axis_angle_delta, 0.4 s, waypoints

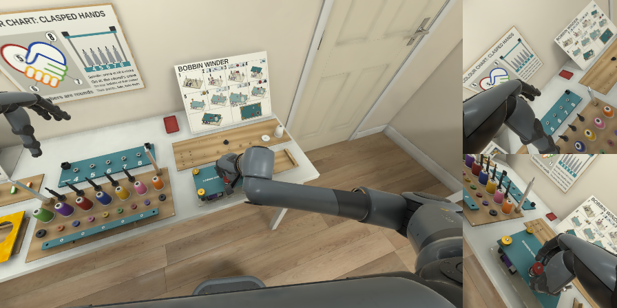R 456 -23 85, -1 0 -100, 84 55 -1, 34, tips 16 21 124, 26 72 124, 6 72 124, -13 40 66. L 479 399 325, 0 1 -100, -100 -1 0, 96, tips 17 13 122, 29 -106 123, 6 -107 125, -18 -107 121. Base. Head -5 52. Camera 124 -7 646, 61 -5 -79, -9 -100 0

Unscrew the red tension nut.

right position: 1.6 0.1 0.1; rotation: 0.01 -0.03 -1.00 18.8; gripper: 3.4; thumb: 0.0 0.0 -0.1; index: 0.0 0.0 0.0; middle: 0.0 -0.1 0.0; ring: 0.0 0.0 -0.1
left position: 0.1 0.1 -0.1; rotation: -0.79 -0.04 -0.61 0.5
base: 0.0 0.0 0.0
head: -0.1 -0.1
